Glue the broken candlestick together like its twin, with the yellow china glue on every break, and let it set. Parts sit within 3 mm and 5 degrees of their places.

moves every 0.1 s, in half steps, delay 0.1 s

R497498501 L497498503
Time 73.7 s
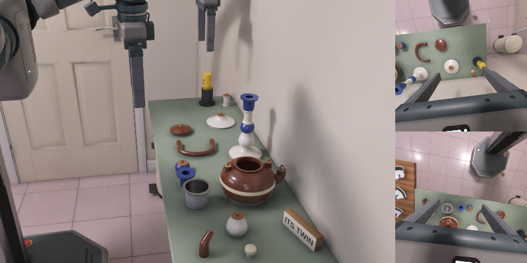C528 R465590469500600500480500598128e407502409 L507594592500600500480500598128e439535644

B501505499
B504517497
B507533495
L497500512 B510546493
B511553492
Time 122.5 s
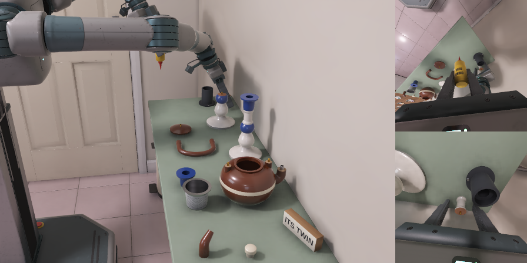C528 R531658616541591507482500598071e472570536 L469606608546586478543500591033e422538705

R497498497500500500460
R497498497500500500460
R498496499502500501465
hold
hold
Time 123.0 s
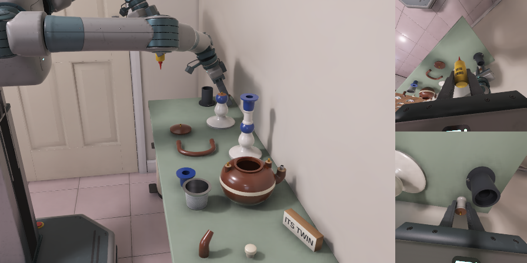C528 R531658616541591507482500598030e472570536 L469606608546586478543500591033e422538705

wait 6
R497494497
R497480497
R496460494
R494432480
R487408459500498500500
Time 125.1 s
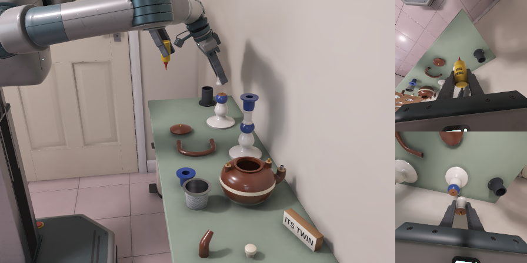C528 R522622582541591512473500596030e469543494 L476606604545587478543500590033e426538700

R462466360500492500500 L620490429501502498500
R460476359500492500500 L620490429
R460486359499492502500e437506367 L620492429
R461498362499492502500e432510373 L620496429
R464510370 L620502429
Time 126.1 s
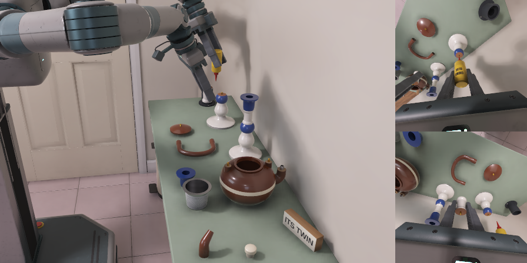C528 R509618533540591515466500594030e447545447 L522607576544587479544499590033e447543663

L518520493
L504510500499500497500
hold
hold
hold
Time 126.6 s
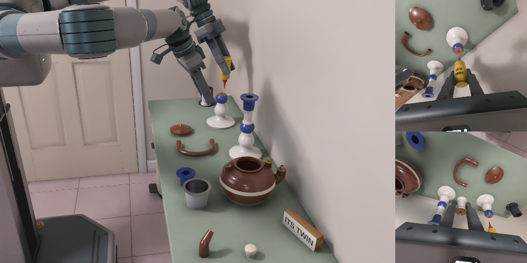C528 R508619531540591515465500594030e445545445 L527611573545587479544499590033e449547658

hold
hold
R498496505 L497496503
L498496505
hold
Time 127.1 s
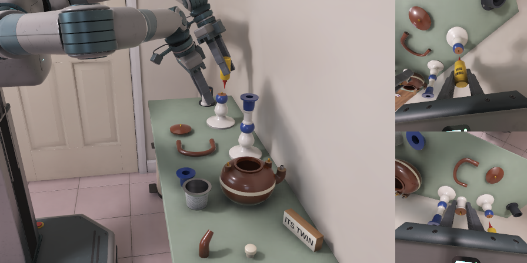C528 R509619531540591515466500594030e445545445 L527611573545587478544499590033e449547658

hold
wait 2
L496510500
L496522500
L496530500
L495528502
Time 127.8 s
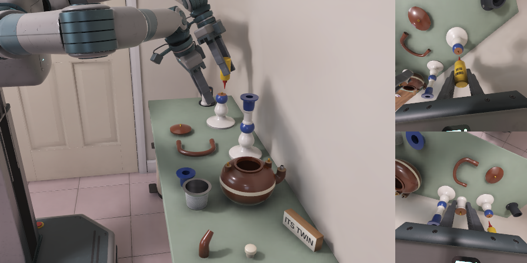C528 R509619531540591515466500594030e445545445 L527612573545587478544499590033e449548659

L496518509
L495508515
L494502519
L489498519
L485498515
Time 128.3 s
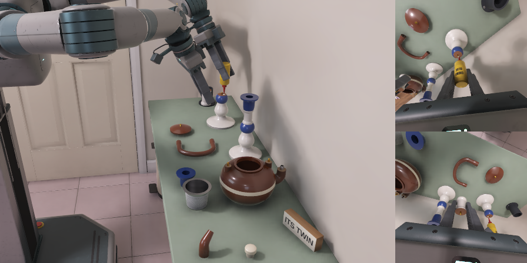C528 R509619531540591515466500594030e445545445 L527616574545587478544499590033e449550660

L480498511
L479498504
L479498497
L481498489
L487498485
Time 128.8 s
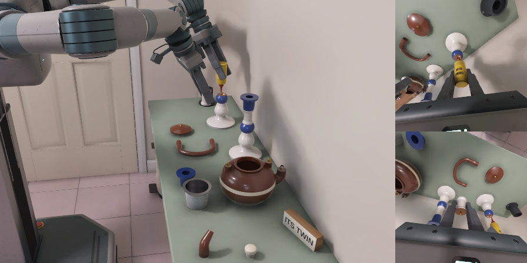C528 R509619531540591515466500594030e445545445 L524617576545587478544499590033e449549663

L493496482
L499496482
L507496485
L511498490
L515498496
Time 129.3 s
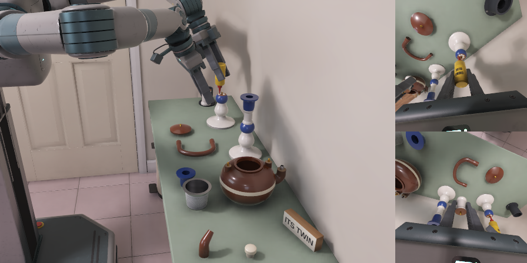C528 R509619531540591515466500594030e445545445 L523617573545587478544499590033e449549660

L516498503
L515498511
L511494516
L505478513
R498496505 L501458513
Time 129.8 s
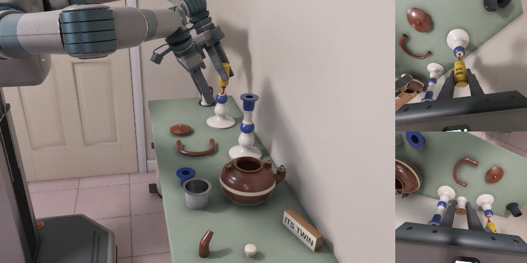C528 R509619531540591515466500594030e445545445 L527617573545587478544499590033e450550659

R503494519 L493438525
R510490537 L488430547
R518484572500498500500 L478440584
R529478603e560478590 L471460619
R535474627500496500500e568474612 L465480642499500502500e451492619
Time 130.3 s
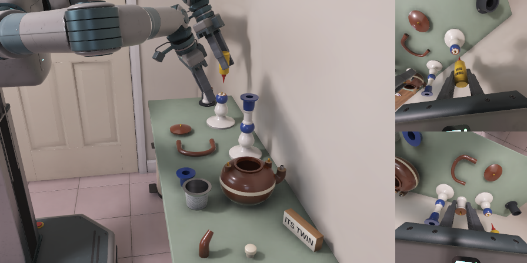C528 R510618535540591515466500594030e448544449 L526607579545587479544499590033e447545664

R541474639500496500500e570476623 L464494650e444500622
R540478641500496500500e564480627 L462504645
R540486636 L465510631
R537500628501496498500 L471508603
R533514613 L480506574
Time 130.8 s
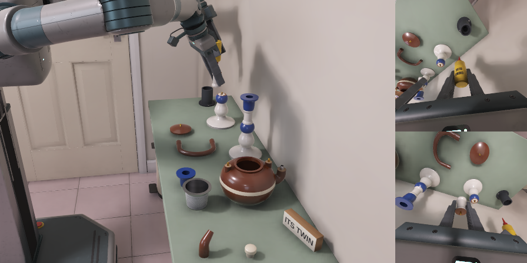C528 R518615558538591515463500593030e461540472 L521605604545587478544500590033e437544688

R522526582 L486504542
R514528548 L492502518500500500500
R505522522
hold
hold
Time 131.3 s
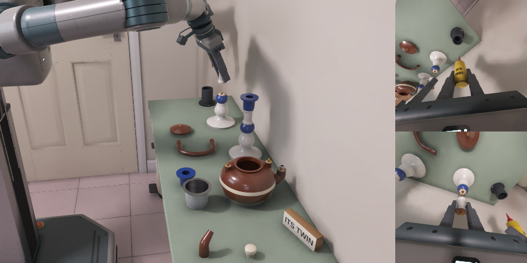C528 R523619577539591516462500593030e468542487 L518607616545587478544500590033e432546696

hold
hold
hold
hold
R497498497
L499498497
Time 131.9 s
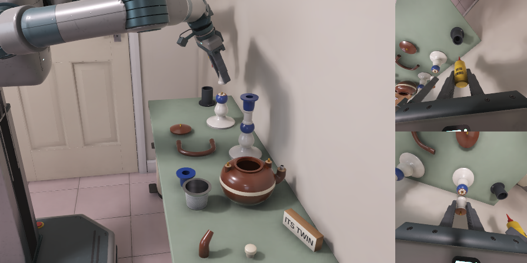C528 R524619577539591516462500592030e468543488 L518607616545587478544500590033e432546696

hold
hold
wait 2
R496510498
R496524498
R496538498
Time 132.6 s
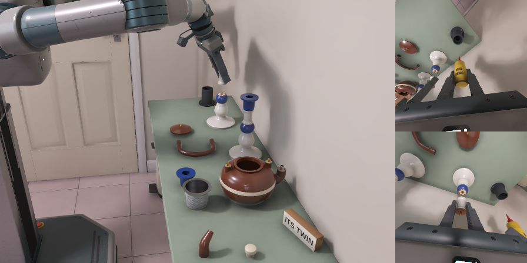C528 R524620577539591516462500593030e468543487 L518607616545587478544500590033e432546695

R496544498
R497540501502498501500
R497532501
R497524501
R496520498500500500500
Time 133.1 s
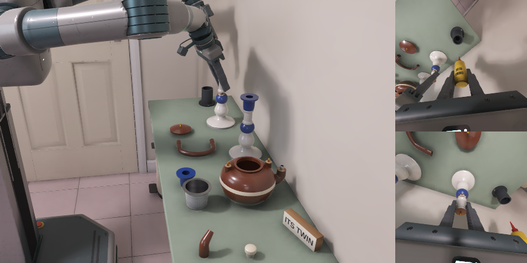C528 R524627577538591517462499592030e469547487 L518607616545587478544500590033e432546695

hold
hold
hold
R498502499500500500519
hold
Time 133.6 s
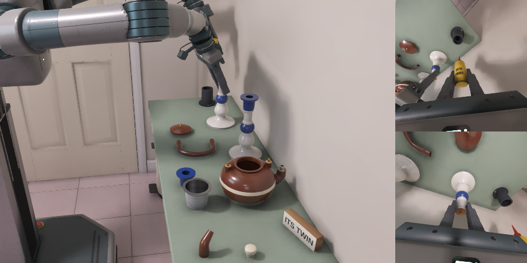C528 R523630577538591517461499592030e469549487 L518607616545587478544500590033e432546695

hold
hold
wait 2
R496494500
R497478501
R498458499
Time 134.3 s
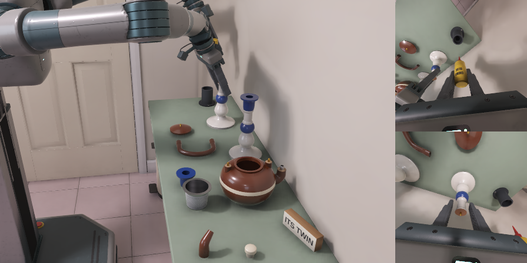C528 R524630577538591517461499592049e469549487 L518607616545587478544500590033e432546695

R498432499e494462504
R497414497
R493412490 L496496500
R491422476500504500540
R482450442500510500540
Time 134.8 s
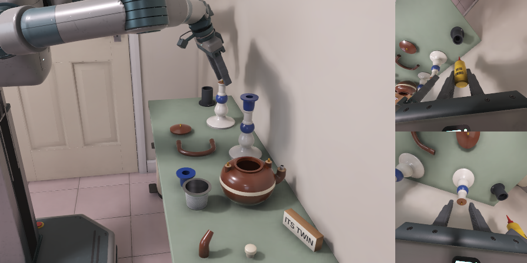C528 R523619576538591517461499592049e467542486 L518607616545587478544500590033e432546695

R472474406500520500525
R463500376500532500500
R459514361500542500500 L498496495
R457528356499546502500e460506412 L501492483
R457532356497548501500 L504486467
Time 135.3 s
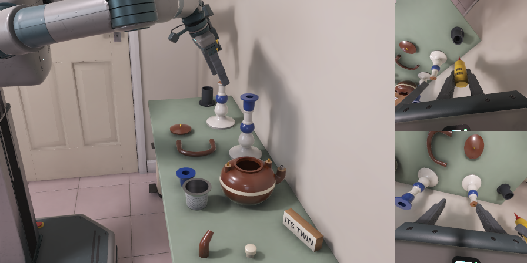C528 R519614559541591511475499597095e461539473 L518607616545587478544500590033e432546696

R457538356497550501500 L511474435
R455540355497550501500 L517464407
R455544355500550500500 L524456383
R455546355500550500500 L526454374e552468388
R454550357500550500500 L526456367
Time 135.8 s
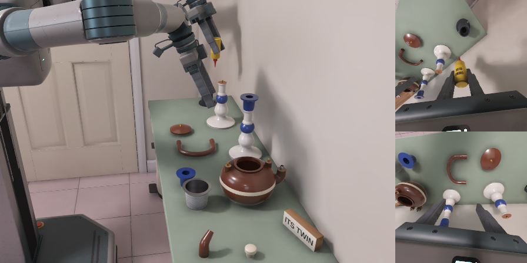C528 R510621531542591497508500600095e452542455 L521602604544587478544500590033e438543685

R455550360497550501500e451532432 L526462369
R456552364497550501500e449532433 L523480381
R456554364497550501500e447534437 L520496397
R455558366498550499500e444540438 L514512430
R456560369498548499500e442542439 L508522458
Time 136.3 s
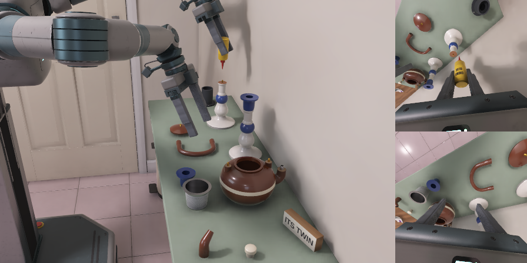C528 R503630506539591485538500593095e441549440 L525596581544587478544500590033e446538663

R457566380498542499500e447542448 L501518483
R463564396498532499500
R472558426499520502500
R481546454499512502500
R490528478
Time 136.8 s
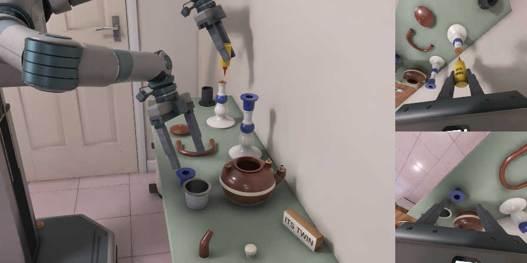C528 R495644481533591473563500577095e430557429 L527600573545587478544500590033e448540658

hold
hold
hold
hold
hold
hold
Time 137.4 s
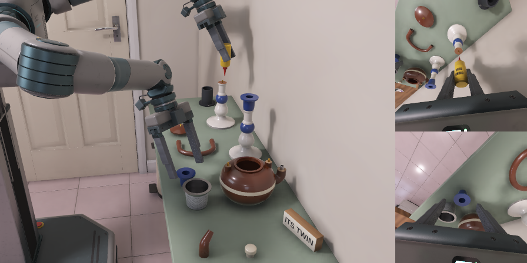C528 R494648478531591472565501576095e429559428 L527600573545587478544500590033e448540658

R497496503 L497498503
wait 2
R498506505501500498500 L498510504
R498516505 L499522502
R498526505 L499530502
R498530504 L499528502
R497528501 L499520508
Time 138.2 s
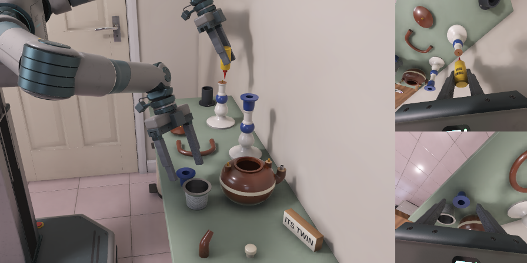C528 R494651478532591473565500576095e430560429 L527603573545587478544500590033e448542658

R497522501 L495510515
R497514501 L493502521
R497506503500500500460 L488498521
R499500502500500500460 L484498517
R499498502500500500460 L480498511
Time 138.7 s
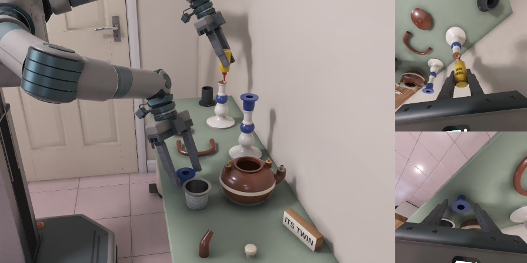C528 R493655478532591473565500576080e431562429 L527605575545587478544500590033e448543661

R497496501501500498460 L479498504
R497496501501500498490 L477498497
R497496501500500500490 L481498489
R497496501500500500490 L485496485
L493498482
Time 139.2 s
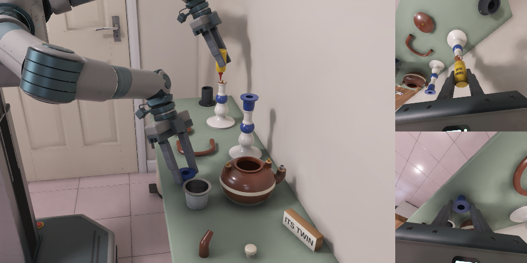C528 R493655478532591473565499576053e430562429 L524605576545587478544500590033e447542663

R497494501 L499498482
R497480501 L507498485
R499462506 L511498490
R505438524498496499500 L515496496
R511422549498492499500e524462520 L516496503
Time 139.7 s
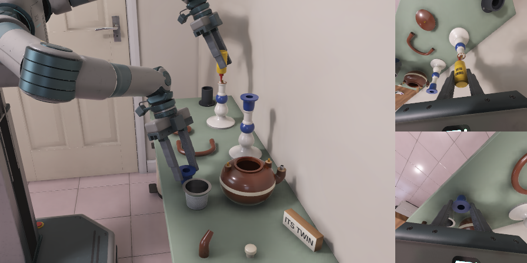C528 R494652478532591473565499576053e430561429 L524605572545587478544500590033e448543659

R520412579498482499500e541452536 L515496511
R527410602500472500500 L512494516
R532414615500466500500 L506482516
R535418623500462500500 L499464513
R535422627500462500500 L488444517
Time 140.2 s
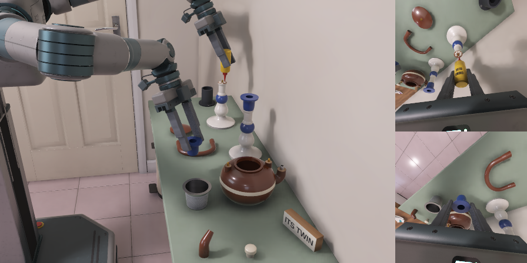C528 R498638492535591477555500583053e436553435 L527605574545587478544500590033e449543659

R534426629500460500500e561452575 L474434528500498500500
R535428632500460500500e559454579 L451440555500494500500
R534430634500460500500e554454579 L430452583500492500500
R536432634501460498500e551458582 L414472604500490500500
R534434636501460498500 L408486612500490500500
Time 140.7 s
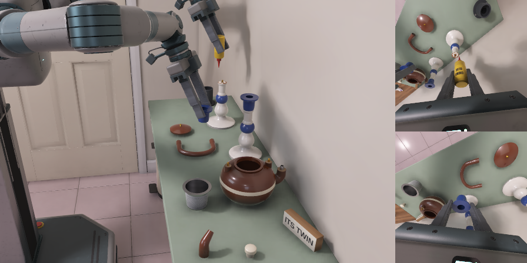C528 R506622519540591488529500596053e448544449 L521594582546586479542500591033e445536666

R535436636501460498500 L405498615499490502500
R535438636500460500500 L404504613499490502500
R535442636500460500500 L409508606499490502500e437500601
R535444636501460498500 L417510597499490502500e438500590
R535446638501462498500 L433508575
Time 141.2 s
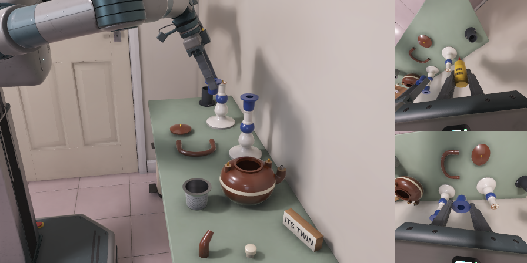C528 R514611546542591499502500600053e457537465 L503594604547586482535500594033e433534690

R535452636501462498500 L452506553
R533462631501468498500e534488601 L472504529
R531476617503476499500 L485502513502500501500
R523492587503486499500
R514504557
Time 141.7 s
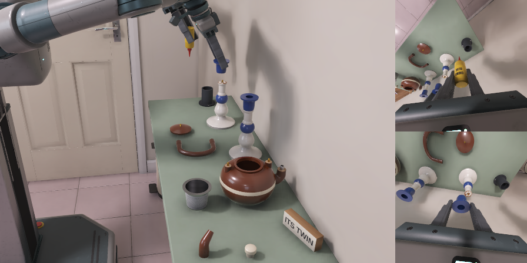C528 R521603571541591508480500598053e464533484 L496595613547587483533500594033e425534700

R505508528501496498500
hold
hold
hold
hold
hold
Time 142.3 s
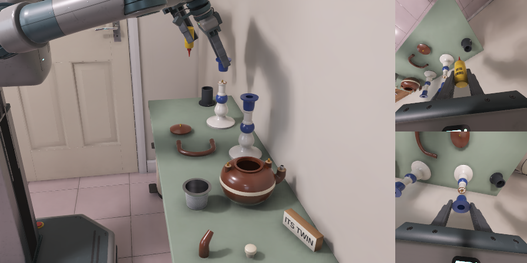C528 R523605577541591510478500598053e466534490 L496595613547587483533500594033e425534700

hold
R497498497 L498498499
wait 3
R498498499
hold
hold
R496512498
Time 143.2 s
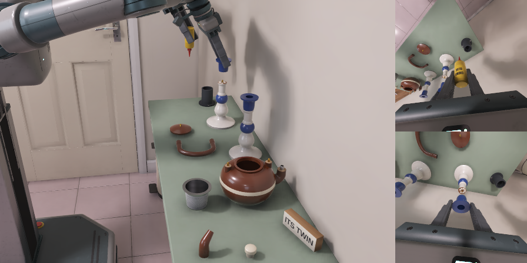C528 R523605576541591510478500598053e466534490 L496595613547587483533500594033e425534700

R495526498501500503500
R494540495
R495542496
R496538498500500500500
R496530498
